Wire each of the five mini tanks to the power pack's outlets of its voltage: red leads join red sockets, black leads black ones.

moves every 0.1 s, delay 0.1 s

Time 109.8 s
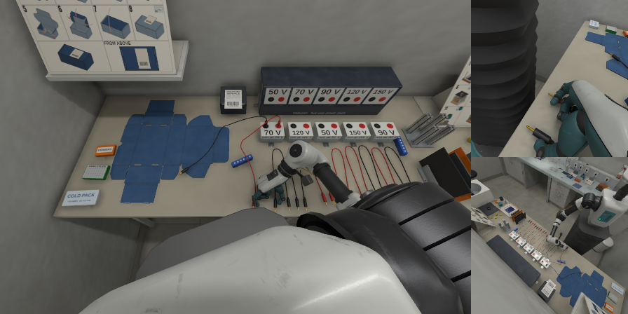C561 R530677302505588453400500491043t515507618i515585619m506544574r490540566l478539559e583620262 E480560

R490499500t500501501
Rt500501501
hold
Ri499501500
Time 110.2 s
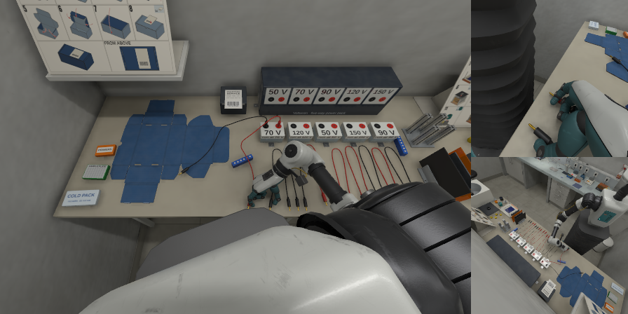C561 R527677302505588453400500491043t516507619i515587620m506544574r490540566l478539559e580622262 E480560

R499500499
R500500500500503500500t499505493i499495493
R501500501500509500500i500495492
R503500502500514500500t500504493i501495493
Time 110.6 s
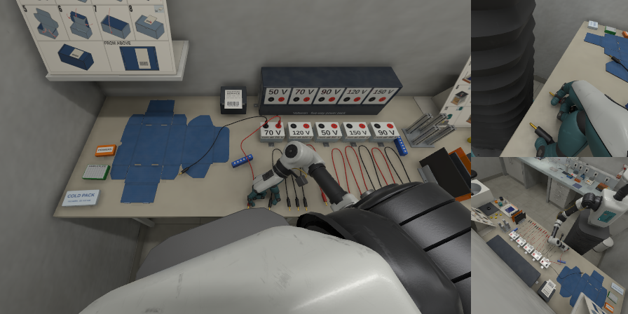C561 R527677302503588453400500495036t515512614i515582614m506544574r490540566l478539559e582621261 E480560

R504501502500516500500t501504493i501496493
R505503502500516500500t501504495i501496496
R506504501500516500500t501504496i501496497
R506504500500513500500t501504499i501496500
